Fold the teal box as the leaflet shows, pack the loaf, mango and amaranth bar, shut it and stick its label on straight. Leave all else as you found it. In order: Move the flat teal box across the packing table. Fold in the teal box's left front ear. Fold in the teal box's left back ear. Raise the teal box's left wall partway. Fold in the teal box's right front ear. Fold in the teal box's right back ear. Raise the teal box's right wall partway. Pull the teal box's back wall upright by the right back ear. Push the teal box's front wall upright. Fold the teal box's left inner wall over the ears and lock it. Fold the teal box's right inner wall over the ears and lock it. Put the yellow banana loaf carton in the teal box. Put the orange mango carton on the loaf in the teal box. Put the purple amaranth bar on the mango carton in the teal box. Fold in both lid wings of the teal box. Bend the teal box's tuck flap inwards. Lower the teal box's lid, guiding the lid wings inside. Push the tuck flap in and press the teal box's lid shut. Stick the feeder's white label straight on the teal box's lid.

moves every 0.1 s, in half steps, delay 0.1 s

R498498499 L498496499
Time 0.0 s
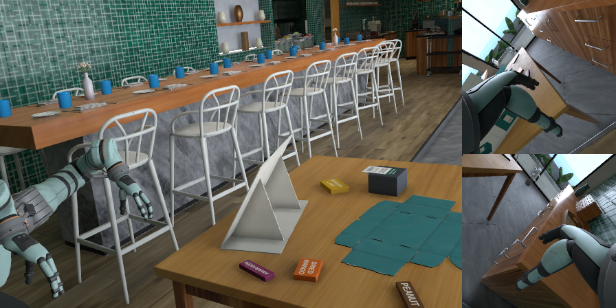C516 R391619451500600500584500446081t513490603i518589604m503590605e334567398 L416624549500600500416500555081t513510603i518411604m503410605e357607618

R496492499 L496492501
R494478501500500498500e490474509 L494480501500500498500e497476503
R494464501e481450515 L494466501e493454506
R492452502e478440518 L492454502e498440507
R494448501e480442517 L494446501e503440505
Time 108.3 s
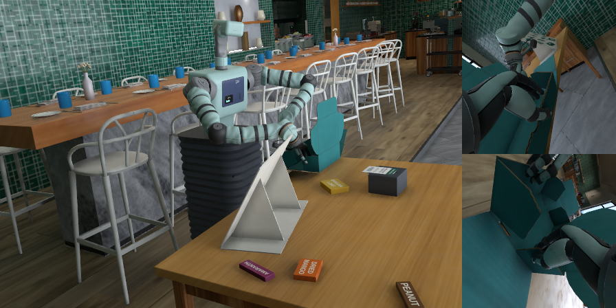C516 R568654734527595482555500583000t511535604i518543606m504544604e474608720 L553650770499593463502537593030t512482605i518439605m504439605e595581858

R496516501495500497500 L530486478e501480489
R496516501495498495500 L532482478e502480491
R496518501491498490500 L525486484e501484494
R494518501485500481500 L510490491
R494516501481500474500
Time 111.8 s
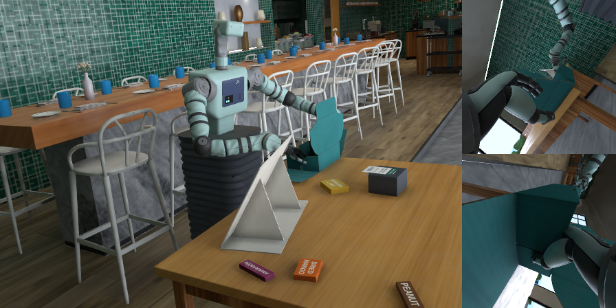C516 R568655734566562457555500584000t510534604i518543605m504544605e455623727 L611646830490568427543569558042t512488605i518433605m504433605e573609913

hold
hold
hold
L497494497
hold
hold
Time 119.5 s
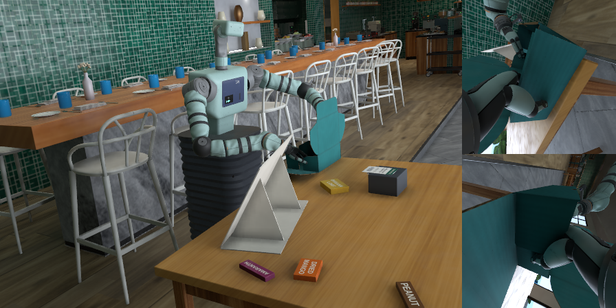C516 R568654735566561456555500584000t510534604i518543605m504544604e455623728 L605657781531590471561505579003t512466602i516450603m502450603e593593878

L497514495516490490500t506469480
Lt506469481i501516493
hold
hold
R500496498t501520491i499486494m500495498 Li495513495
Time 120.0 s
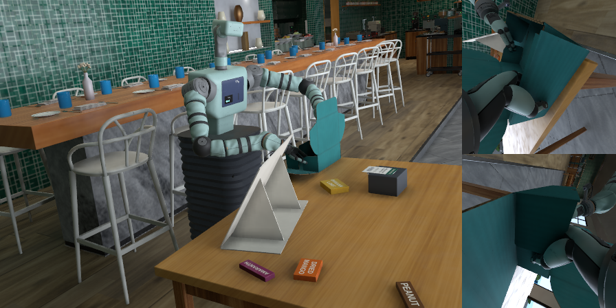C516 R568654735566561456555500584000t510534604i518543605m504544604e455623728 L604657781540590483555491583003t512467603i522452602m503450603e595588873

R499496496500502500500t499500500i500499500m500499500
R500494498500502502500t500499500i501501500m500501500
R498488499500502502500t500499500i501501500m500502500 Li496514493
R487458507503502505500t500499499i501502499m500502499 L500510500
R476426518507500511500t500498499i500503499m500503499 L500510500
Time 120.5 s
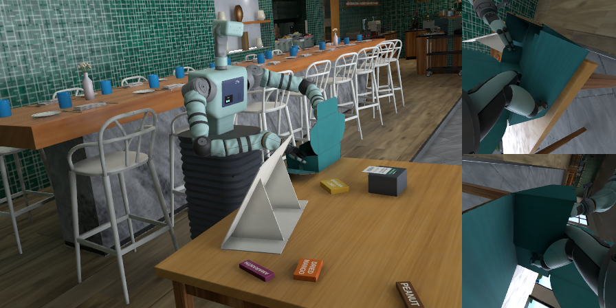C516 R567653734565562456556500583001t510531604i517545606m504545605e455623727 L604657781540590483555491583003t511467603i519451603m502450603e595588873

R471412524510500514500t501492500i501511500m500508500
R473418523509500512500t502490500i500512500m500511500e502468473
R483450514506500507500t502492501m499509501e502482485
R495480503503500503500e503492495
hold
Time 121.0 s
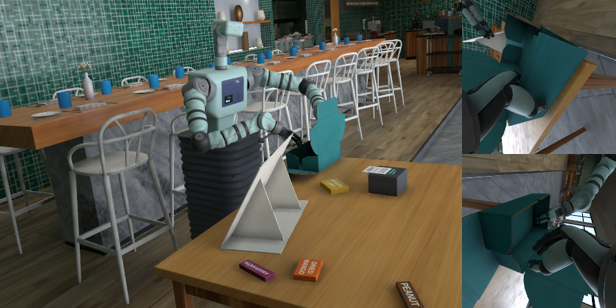C516 R560635739559570460557500583021t511522604i518556605m504556605e454617721 L604657781540590483555491583003t510467602i516451602m502450603e595588873

Rt501500500
hold
hold
R498498500
R498496499
hold
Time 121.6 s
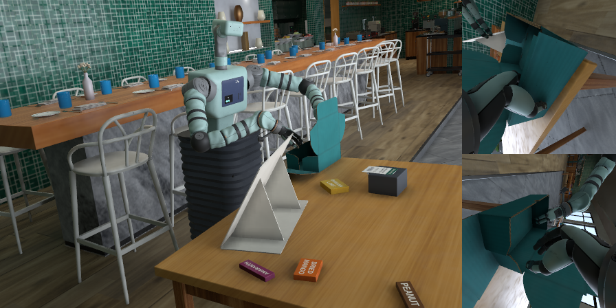C516 R560635739558571460556500583024t513521604i518557605m503557605e454616721 L604657781540590483555491583003t510467602i515451602m502450603e595588873

hold
hold
R498498499515502502500t500497500i500503500m500503500
R495500497530506505500
R495500495536506505500
R497498495536506505500
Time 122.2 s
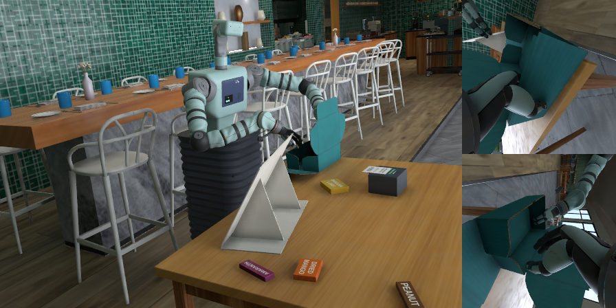C516 R560635739556576467558492581028t512519604i518559605m503559605e453615721 L604657781540590483555491583003t510467602i515451602m502450603e595588873

R497498495536506505500
R495500495536506505500
R495500495536506505500
R495500495536506505500
R495500495534508506500
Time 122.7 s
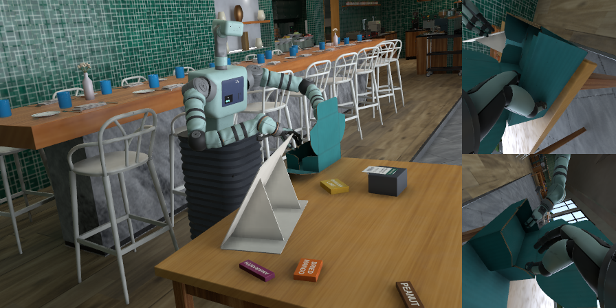C516 R558635739550586493564469571030t512518605i518560605m503560605e451614719 L604657781540590483555491583003t510467602i515451602m502450603e595588873

R497500495534508506500
R495502495536506505500
R495504495536506504500
R497512497530506503500
R497524497522504505500
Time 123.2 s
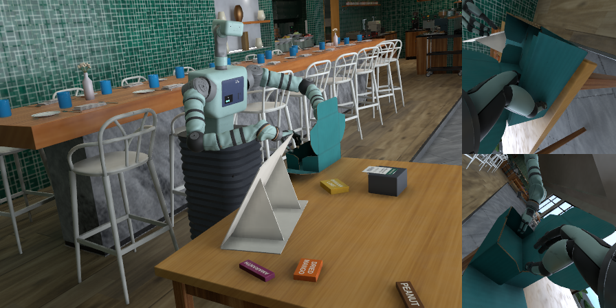C516 R556636738546587519570452553030t512518605i518560605m503560605e450616721 L604657781540590483555491583003t510467602i515451602m502450603e595588873

R498540500513502503500
R503548503506498501500
R514538513502492500500
R522522523498486500500
R530508532498480500500
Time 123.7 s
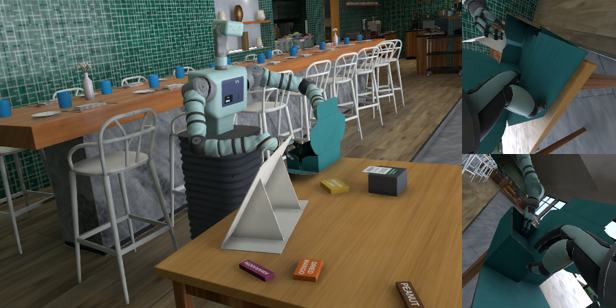C516 R557646740544585530570447547030t512518605i518560605m503560605e452621726 L604657781540590483555491583003t510467602i515451602m502450603e595588873

R533500533500478500500
R522498521500486500500
hold
hold
hold
